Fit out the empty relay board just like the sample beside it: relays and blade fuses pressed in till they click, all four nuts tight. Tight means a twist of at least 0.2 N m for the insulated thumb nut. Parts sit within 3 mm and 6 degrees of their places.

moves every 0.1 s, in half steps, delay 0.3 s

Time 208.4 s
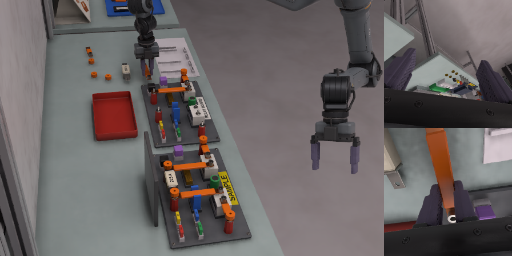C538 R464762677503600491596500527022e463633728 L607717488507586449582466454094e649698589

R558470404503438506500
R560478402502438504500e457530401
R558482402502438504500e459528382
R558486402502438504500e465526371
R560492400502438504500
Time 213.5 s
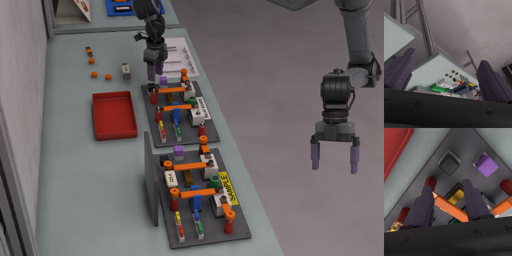C538 R472748649500600500549500587046e454636708 L607717488507586449582466454094e649698589

R431526588500550500500
R430530586500552500500
R432532581500550502500
R442532570500542502500e502500504
R457530554500534500500
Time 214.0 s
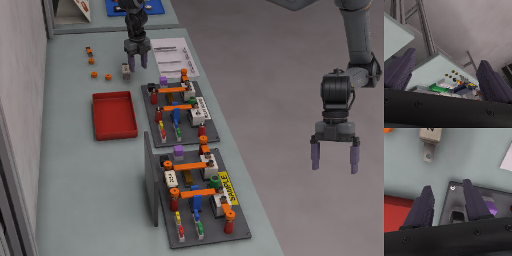C538 R453755673500600500584500555046e461632725 L607717488507586449582466454094e649698589

R475518527500518500500
hold
hold
R500500500
R500504500
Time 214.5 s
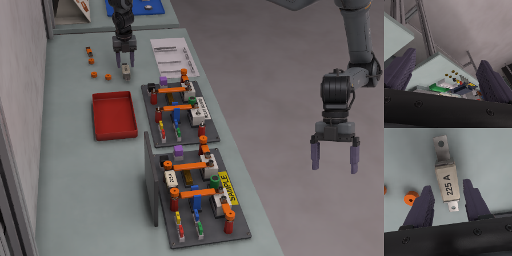C538 R439763690500600500598500522046e462632727 L607717488507586449582466454094e649698589

R502522500
R502542500
R502542502
R500532502
R500516502
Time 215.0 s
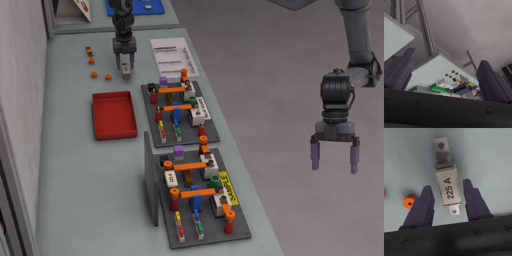C538 R439766690500600500597500522046e462633726 L607717488507586449582466454094e649698589

R502506500
hold
hold
R498500500502500500460
R500500500502500500460
R500498498500500500460
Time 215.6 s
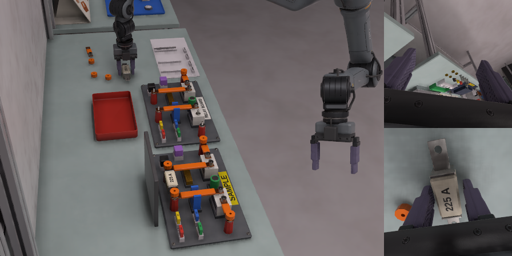C538 R439772690500600500597500522046e460637722 L607717488507586449582466454094e649698589

hold
hold
R500500500500500500468
R500496500
R502472498
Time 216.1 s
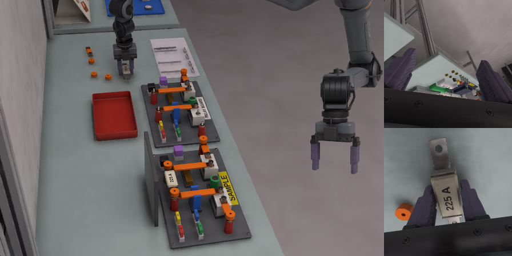C538 R439772690500600501597500522032e460637722 L607717488507586449582466454094e649698589

R505446489
R516438468
R527442444
R537452427
R542458420
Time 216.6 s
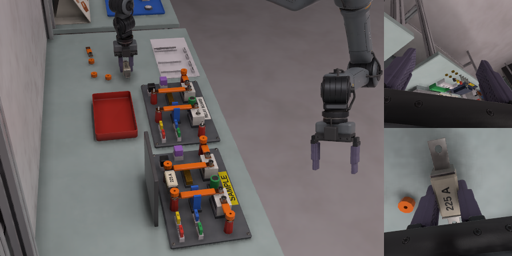C538 R440766689500600501597500522032e461634725 L607717488507586449582466454094e649698589

R544464418e482500470
R546468416e479506462
R543472414e476508453
R546476416
R545478414
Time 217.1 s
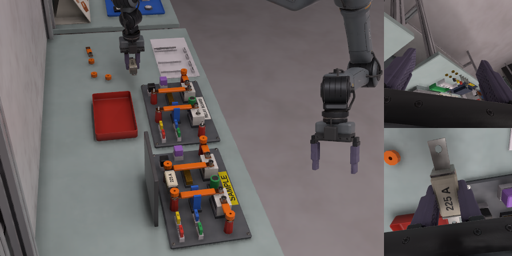C538 R450753670500600501597500522032e460632723 L607717488507586449582466454094e649698589

R545482414498500500500
R547486411
R547494411e483522411
R547506409e486522403
R544516416
